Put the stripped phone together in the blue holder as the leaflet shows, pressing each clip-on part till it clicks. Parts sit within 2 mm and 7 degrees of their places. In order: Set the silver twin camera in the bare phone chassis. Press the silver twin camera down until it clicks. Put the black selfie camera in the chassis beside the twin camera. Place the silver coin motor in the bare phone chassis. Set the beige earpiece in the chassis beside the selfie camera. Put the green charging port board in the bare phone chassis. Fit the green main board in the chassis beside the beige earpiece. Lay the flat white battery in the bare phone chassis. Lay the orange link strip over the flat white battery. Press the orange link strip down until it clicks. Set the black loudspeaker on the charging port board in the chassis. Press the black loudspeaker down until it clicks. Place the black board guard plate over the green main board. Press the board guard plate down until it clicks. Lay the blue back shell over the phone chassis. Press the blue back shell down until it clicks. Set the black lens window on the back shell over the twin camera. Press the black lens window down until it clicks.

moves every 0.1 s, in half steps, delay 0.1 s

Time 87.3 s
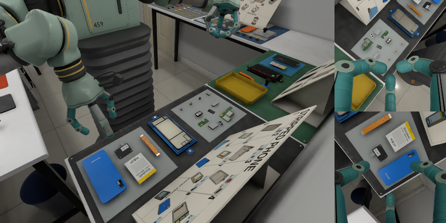C544 R452596324521597485464493407079t500452646i541524646m459524646e376556314 L544565401479585452410464474017t500520631i513493631m487493631e564555487

R466578471480498504500 L506562435516480507500
R475554482486498501500 L505564437518480506500
R485528491491500502500 L506566438517480504500
L507568440515482503500
L509570441515482503500e490532434
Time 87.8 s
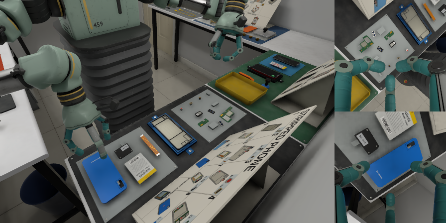C544 R447610318518595474466481408079t500452646i541524646m459524646e369561317 L545579387481590461418464456021t500519633i516491632m484491632e565560472

L508570444516482500500e488530435
L507572448517484499500e485528432
L508572450517484496500
L506574451517484496500
L508576452519486495500
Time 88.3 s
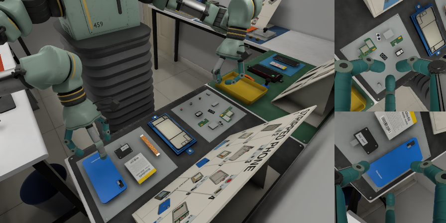C544 R447610318517595473466480408079t500452646i541524646m459524646e369561317 L548595375485595471424470442021t500519633i516491632m484491632e562566458

R500498503 L507580455521486494500e485504435
L508580460524488491500e486494436
L508580465524488488500e486488436
L507578471524490488500e485486435
L505572478521490488500e485488440
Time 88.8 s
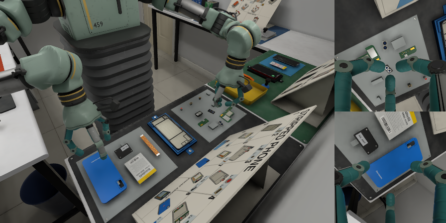C544 R447610318517595473466480408079t500452646i541524646m459524646e369561317 L550613366492599486429485431021t500519633i516491632m484491632e559567445

L504562483520492489500e483490444
L504548492515494490500e486492455
L503534495512496493500e487494462
L502520499e492496478
Le494498487
